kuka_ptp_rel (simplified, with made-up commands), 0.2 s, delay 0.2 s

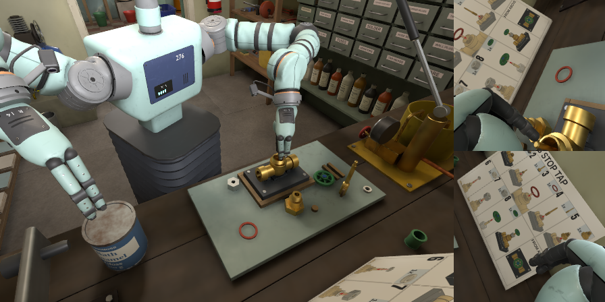R joints 40 137 -26 116 139 -58 32, 393 -407 294, 0 0 -100, 100 0 0, 81, tips 13 -10 103, 18 89 104, 3 90 105. L joints 88 46 -68 106 92 -71 51, 487 -7 130, 2 2 -100, -62 78 0, 6, tips 14 -25 105, 13 -53 106, 5 -36 59. Torso joints 259. Base. Camera 679 -439 533, -49 58 -66, 77 63 -2

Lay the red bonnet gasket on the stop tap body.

L: PTP_REL {A1 0.26, A2 0.19, A3 0.10, A4 0.12, A5 0.40, A6 -0.18, A7 0.06}
L: GRIP(7.7)
